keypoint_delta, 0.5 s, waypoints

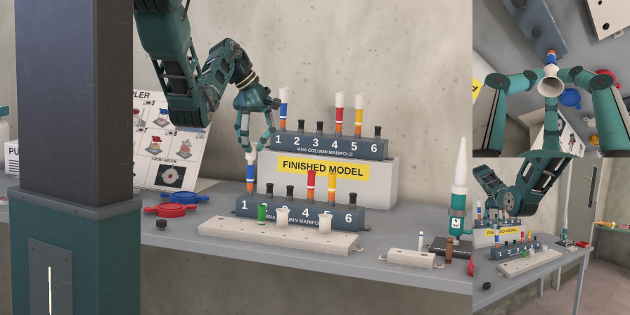R 48 371 1965, 0 100 1, -99 1 -14, 20, tips 0 -18 151, 15 9 151, -17 10 151. Base. Camera 551, 1 20 98, 100 -3 0

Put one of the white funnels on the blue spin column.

R499515499486501498516500502t500519490i477487485m523486485 B500500500
